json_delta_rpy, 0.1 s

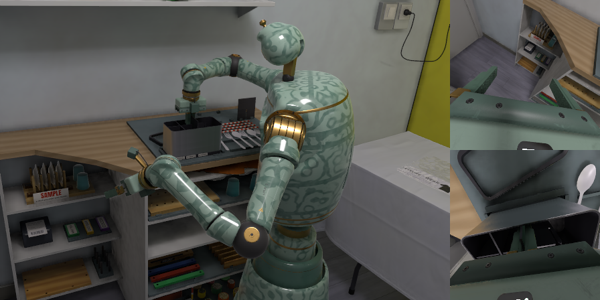R 446 -185 108, 0 0 -100, -80 -60 0, 2. L 535 299 92, 71 -41 -57, -49 -87 1, 110. Base. Camera 103 1429 782, 11 -90 -42, -99 -15 7

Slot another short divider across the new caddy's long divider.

{"right": {"position": {"x": 0.1, "y": 0.1, "z": -5.6}, "grip": 0.00}}
